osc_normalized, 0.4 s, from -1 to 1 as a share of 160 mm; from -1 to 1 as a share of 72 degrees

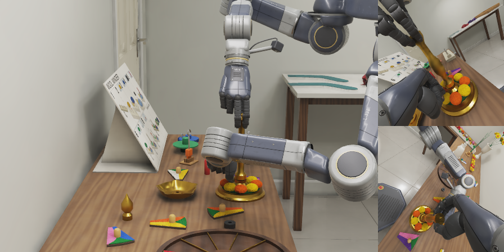R 378 -22 980, -6 -23 -97, 24 94 -24, 22, tips 15 28 124, 24 66 125, 6 66 125, -10 43 56, -22 42 51. L 409 -6 825, -19 -34 -92, 13 92 -37, 0, tips 21 -44 80, 17 -50 125, 6 -44 74, -10 -40 66, -22 -39 60. Base. Camera 716 1360 1330, -14 -96 -25, -99 14 0

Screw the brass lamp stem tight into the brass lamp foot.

[0.002, -0.003, -0.001, -0.002, 0.001, -0.592, 0.84, 0.000, 0.000, 0.000, 0.000, 0.000, 0.000, 0.000, 0.000, 0.000, 0.000, 0.000, 0.000, 0.000, 0.000, 0.000, -0.001, -0.002, 0.000, 0.000, 0.000, 0.000, 1.00, 0.000, 0.000, 0.000, 0.000, 0.000, 0.000, 0.000, 0.000, 0.000, 0.000, 0.000, 0.000, 0.000, 0.000, 0.000, 0.000, 0.000, 0.000]
